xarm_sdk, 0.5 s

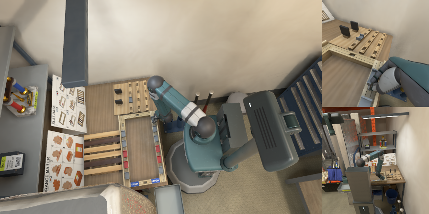R 341 -243 61, 43 27 -86, 1 -96 -29, 0, tips 14 33 125, 17 51 124, 6 44 67. Base. Camera 265 345 1640, 1 -41 -91, -100 5 -3
arm.set_servo_cartesian([341.1, -242.6, 61.2, -161.5, -24.2, -7.2])
arm.set_gripper_position(0)
arm.move_thumb(13.8, 33.1, 125.5)
arm.move_index(16.8, 51.2, 124.2)
arm.move_middle(6.2, 44.4, 67.5)
base.move(0.0, 0.0, 0.0)

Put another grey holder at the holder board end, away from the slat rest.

arm.set_servo_cartesian([341.8, -244.0, 61.5, -161.6, -24.3, -7.2])
arm.set_gripper_position(59)
arm.move_thumb(13.8, 29.1, 124.5)
arm.move_index(15.8, 57.2, 124.2)
arm.move_middle(6.2, 44.3, 67.5)
